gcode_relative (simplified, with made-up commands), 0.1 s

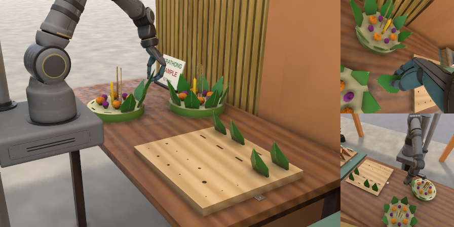R 453 139 145, -35 18 -92, 71 -59 -39, 3, tips 13 32 105, 17 47 105, 4 48 105. Base. Camera -148 -1013 507, 48 80 -36, 86 -51 0

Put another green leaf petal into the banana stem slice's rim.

G91 G1 X-1.5 Y18.9 Z2.2 A0.1 B-0.1 C8.1 S0.0
